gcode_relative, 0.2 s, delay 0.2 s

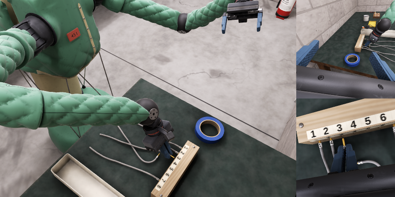R 762 -322 29, 49 -7 -87, -15 -99 0, 5. L 833 121 318, 21 -96 -18, -94 -15 -31, 110. Camera 881 -739 875, -28 57 -78, 89 45 1

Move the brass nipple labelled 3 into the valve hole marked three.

T1 G91 G1 X1.8 Y0.4 Z-0.5 A0.0 B0.0 C0.0 S0.0
